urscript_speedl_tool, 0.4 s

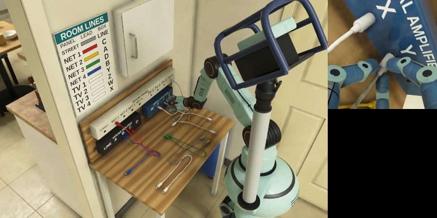R 25 1132 1392, -70 50 52, 31 -44 84, 13, tips 0 -14 147, 13 8 148, -12 7 147. Base. Camera 1200, 0 64 76, 100 1 0

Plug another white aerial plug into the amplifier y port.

speedl(in_tool([0.012, 0.004, 0.002, 0.00, 0.00, 0.00]), a=5)
rq_move(255)
set_thumb([0.000, 0.014, -0.009])
set_index([-0.019, -0.010, -0.012])
set_middle([0.019, -0.011, -0.013])
set_base([0.000, 0.000, 0.000])
